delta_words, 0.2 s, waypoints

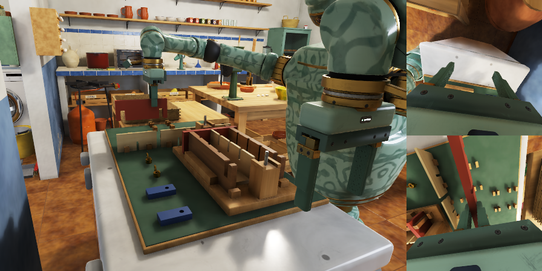R -170 202 941, 0 100 -1, -41 0 91, 13. L 178 180 316, 1 100 0, -91 1 -42, 88. Base. Camera 347, 1 32 95, 100 -4 0

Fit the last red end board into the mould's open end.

R right 32 up 38 near 34 tipaway 0 close 13 L right 0 B500500500
